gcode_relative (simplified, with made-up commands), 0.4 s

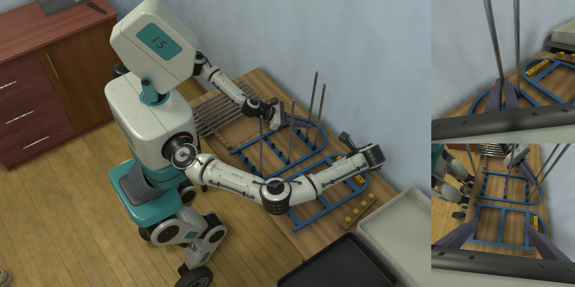R 476 -444 958, 2 54 -84, 100 -4 -1, 128. L 621 -175 836, 74 -52 -42, -58 -82 0, 8. Base. Camera -246 -1008 2189, 29 56 -78, 84 -54 -8

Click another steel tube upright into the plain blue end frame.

T2 G91 G1 X-0.9 Y0.9 Z-23.9 A0.7 B1.0 C0.0 S0.0
